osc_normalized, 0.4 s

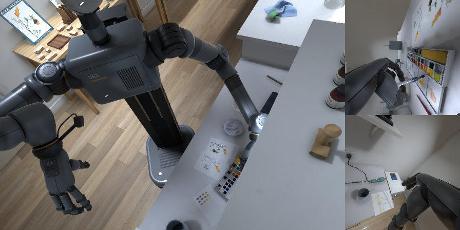R 494 -107 1258, 0 0 -100, 100 0 0, 96, tips 17 -13 122, 29 106 123, 6 107 125, -18 107 121. L 437 428 801, 74 13 -66, -30 94 -15, 1, tips 18 -33 108, 25 -57 109, 6 -44 69, -13 -41 62. Base. Camera 710 230 1796, -56 -9 -82, 17 96 -22

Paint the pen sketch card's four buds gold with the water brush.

[0.000, 0.000, 0.000, 0.000, 0.000, 0.000, -1.00, 0.000, 0.000, 0.000, 0.000, 0.000, 0.000, 0.000, 0.000, 0.000, 0.000, 0.000, 0.000, -0.011, -0.023, -0.001, 0.000, 0.000, 0.000, 0.99, 0.000, 0.000, 0.000, 0.000, 0.000, 0.000, 0.000, 0.000, 0.000, 0.000, 0.000, 0.000, 0.000, 0.000, 0.000]
